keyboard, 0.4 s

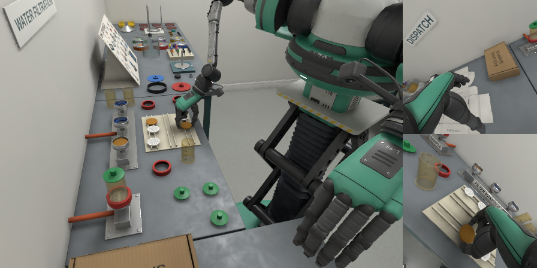R -42 563 814, -2 100 0, -90 -2 -43, 26, tips 15 18 124, 15 74 126, 6 43 69, -9 40 61, -21 40 56. L 190 298 207, 0 100 -1, 82 1 57, 96, tips 15 12 123, 21 -106 124, 4 -106 125, -13 -107 122, -28 -104 102. Camera 585, 2 60 80, 100 -3 0

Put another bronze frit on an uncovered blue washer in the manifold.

R> a35 r30 s8 x15 ring 0 1 -1 little 0 1 -1
